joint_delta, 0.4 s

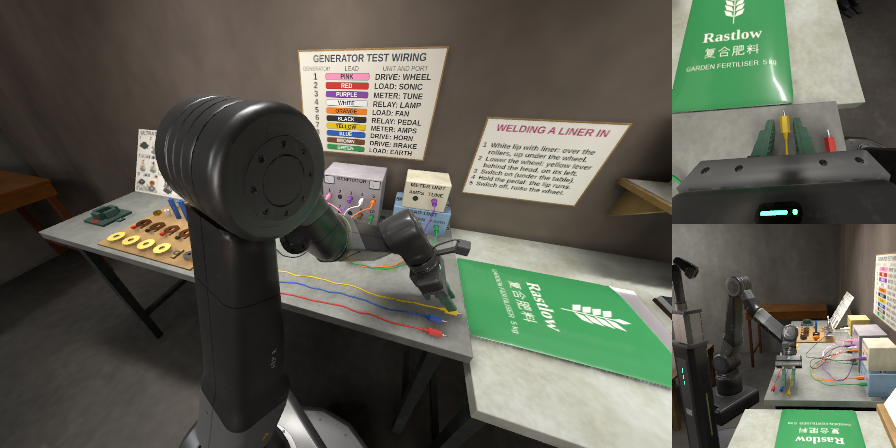R joints 81 24 102 -48 50 99, -38 -490 45, -53 -31 -79, -50 86 0, 26. Torso joints 240. Base. Head -42 34. Camera -105 -61 500, 61 -55 -57, -67 -74 0

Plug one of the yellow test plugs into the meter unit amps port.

R511526523463461544500 B500500500
